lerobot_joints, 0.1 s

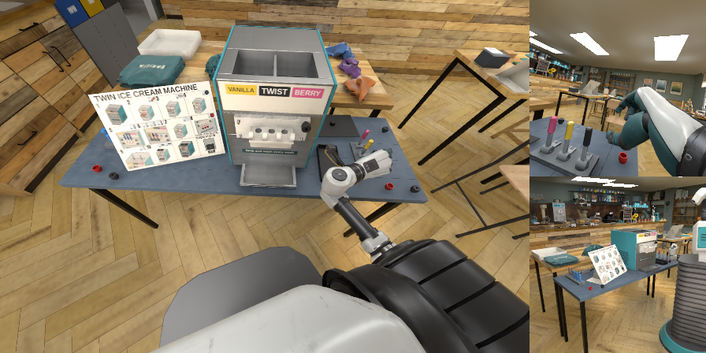R joints -11 35 104 -58 -92 118, 342 -560 889, 33 -78 -53, -27 -62 74, 25, tips 15 19 124, 15 74 126, 7 43 74, -10 41 66, -21 39 60. Torso joints 278. Base. Head -20 52. Camera 103 -30 1364, 51 -21 -83, -34 -94 3
{"j1.pos": -10.6, "j2.pos": 34.7, "j3.pos": 104.3, "j4.pos": -57.8, "j5.pos": -92.5, "j6.pos": 118.4, "grip.pos": 26, "thumb_x.pos": 14.9, "thumb_y.pos": 19.1, "thumb_z.pos": 124.1, "index_x.pos": 15.3, "index_y.pos": 74.2, "index_z.pos": 125.5, "middle_x.pos": 6.7, "middle_y.pos": 43.1, "middle_z.pos": 74.2, "ring_x.pos": -9.6, "ring_y.pos": 40.6, "ring_z.pos": 65.9, "little_x.pos": -21.4, "little_y.pos": 38.8, "little_z.pos": 59.6, "t1.pos": 278.1, "forward.pos": 0.0, "left.pos": 0.0, "turn_left.pos": 0.0, "pan.pos": -20.0, "tilt.pos": 51.7}

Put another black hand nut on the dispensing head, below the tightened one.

{"j1.pos": -5.0, "j2.pos": 40.1, "j3.pos": 99.1, "j4.pos": -40.4, "j5.pos": -102.0, "j6.pos": 118.8, "grip.pos": 26, "thumb_x.pos": 15.1, "thumb_y.pos": 18.7, "thumb_z.pos": 124.1, "index_x.pos": 15.9, "index_y.pos": 73.8, "index_z.pos": 125.5, "middle_x.pos": 6.7, "middle_y.pos": 43.1, "middle_z.pos": 74.3, "ring_x.pos": -9.7, "ring_y.pos": 40.5, "ring_z.pos": 65.0, "little_x.pos": -21.2, "little_y.pos": 38.8, "little_z.pos": 59.7, "t1.pos": 278.1, "forward.pos": 0.0, "left.pos": 0.1, "turn_left.pos": 0.0, "pan.pos": -20.0, "tilt.pos": 51.7}
